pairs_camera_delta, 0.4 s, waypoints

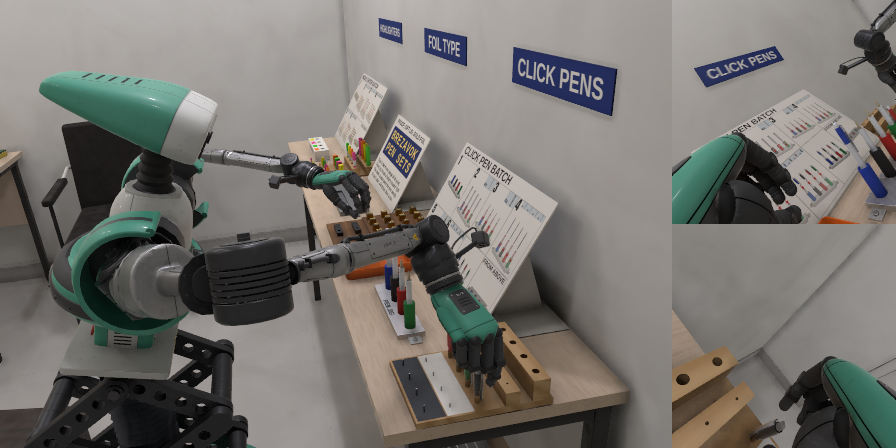R 220 226 876, 10 93 35, 49 26 -83, 22, tips 15 21 124, 15 73 126, 6 44 74, -10 40 66, -22 39 60. L 49 -32 1343, 57 81 -13, -57 51 65, 8, tips 15 -35 125, 21 -58 125, 4 -59 126, -12 -59 122, -28 -61 110. Base. Camera 1446, -8 -91 -40

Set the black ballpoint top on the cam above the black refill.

R: position x=+1 y=+6 z=+3 rotation rx=+0.0 ry=-0.5 rz=-0.3 grip=-12 thumb thumb_x=+0 thumb_y=+8 thumb_z=+0 index index_x=+0 index_y=-10 index_z=+0 middle middle_x=+0 middle_y=+0 middle_z=+0 ring ring_x=+0 ring_y=+0 ring_z=+0 little little_x=+0 little_y=+0 little_z=+0 | L: position x=+0 y=+0 z=+0 grip=+1 thumb thumb_x=+0 thumb_y=+0 thumb_z=+0 index index_x=+0 index_y=+1 index_z=+1 middle middle_x=+0 middle_y=+0 middle_z=+0 ring ring_x=+0 ring_y=+0 ring_z=+0 little little_x=+0 little_y=+0 little_z=+0 | base forward=+0 left=+0 turn_left=+0.0
